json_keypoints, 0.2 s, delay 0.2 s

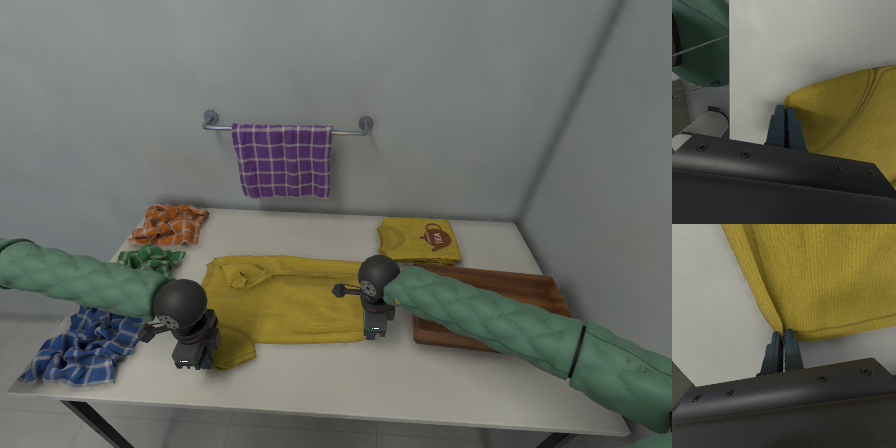R 615 -356 14, 0 0 -100, 100 0 0, 5. L 511 9 29, 0 0 -100, 100 0 0, 3. Base. Camera 146 -282 745, 77 3 -64, 5 -100 2
{"right": {"points": [614.8, -356.0, 134.4, 602.8, -355.8, 14.4, 627.6, -355.7, 14.4]}, "left": {"points": [510.7, 9.0, 148.9, 522.0, 9.2, 28.9, 499.3, 9.2, 28.9]}, "base": [0.0, 0.0, 0.000]}

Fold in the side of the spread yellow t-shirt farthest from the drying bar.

{"right": {"points": [617.3, -355.1, 131.7, 605.0, -355.6, 11.6, 630.8, -355.5, 11.8]}, "left": {"points": [510.9, 9.1, 148.7, 523.4, 9.4, 28.7, 498.3, 9.4, 28.8]}, "base": [0.0, 0.1, 0.000]}
